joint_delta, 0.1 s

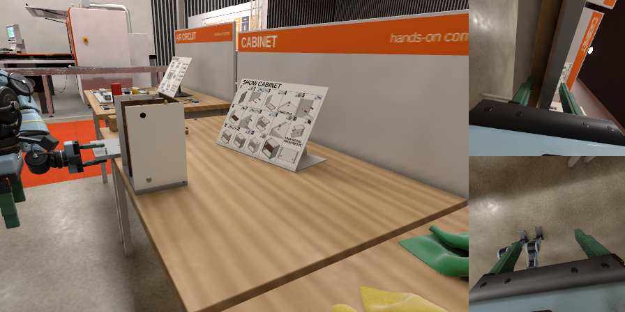R joints 84 68 -83 135 67 -83 67, 332 -281 832, 0 0 -100, 0 -100 0, 106. L joints 81 35 -122 93 -47 -85 -136, 542 220 767, 100 0 0, 0 0 100, 51. Torso joints 430. Base. Camera 460 -969 1139, 45 83 -33, 88 -48 1

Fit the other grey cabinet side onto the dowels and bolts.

L504496505488507514503500 B500500500
